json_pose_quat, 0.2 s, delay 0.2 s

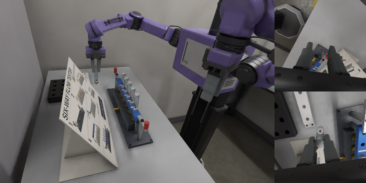R 592 -231 167, 1 0 -100, -100 9 -1, 21. L 398 330 327, -1 0 -100, 95 31 -1, 36. Base. Camera 749 561 534, -40 -75 -53, -90 42 10
{"right": {"position": [0.592, -0.231, 0.167], "rotation": [0.004, -0.676, 0.737, -0.006], "gripper": 0.021}, "left": {"position": [0.398, 0.330, 0.327], "rotation": [0.002, -0.588, -0.809, 0.002], "gripper": 0.036}, "base": [0.000, 0.000, 0.000]}

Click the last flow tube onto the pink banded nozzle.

{"right": {"position": [0.503, -0.172, 0.213], "rotation": [0.000, -0.676, 0.737, -0.002], "gripper": 0.001}}
